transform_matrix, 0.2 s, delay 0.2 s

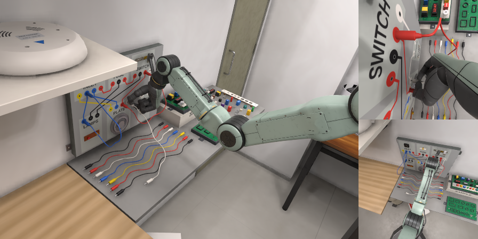R 677 467 174, 11 81 -57, 30 -57 -76, 0, tips 21 43 128, 25 67 131, 8 54 75, -14 51 67. Base. Camera -302 610 790, 78 -29 -55, -26 -96 13
matrix: 0.949 0.297 0.108 0.677 0.087 -0.574 0.814 0.467 0.304 -0.763 -0.570 0.174; gripper: 0.000; thumb: 0.021 0.043 0.128; index: 0.025 0.067 0.131; middle: 0.008 0.054 0.075; ring: -0.014 0.051 0.067
base: 0.000 0.000 0.000

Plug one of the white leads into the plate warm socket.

matrix: 0.949 0.296 0.108 0.681 0.086 -0.574 0.814 0.470 0.303 -0.763 -0.570 0.174; thumb: 0.026 0.067 0.114; index: 0.030 0.043 0.114; middle: 0.008 0.054 0.076; ring: -0.014 0.051 0.068
